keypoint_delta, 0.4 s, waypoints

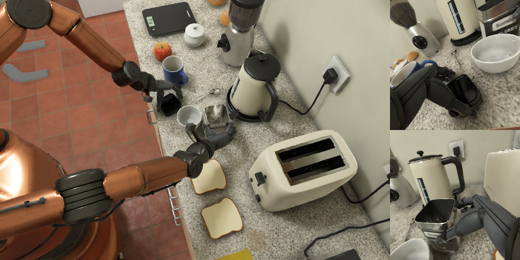R 97 834 452, -3 52 85, 100 0 3, 80, tips 11 -6 104, 17 86 105, 3 87 106, -11 84 103. L -69 894 580, 21 94 -26, -79 1 -62, 81, tips 13 13 102, 18 -87 104, 3 -88 105, -10 -88 102. Camera 921, 2 89 46, 100 -3 0

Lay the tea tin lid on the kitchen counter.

R484444445496501499505499499t501487494i500512494m500511495r500514495 L484423496t498505497i500491496m500491496r500489496
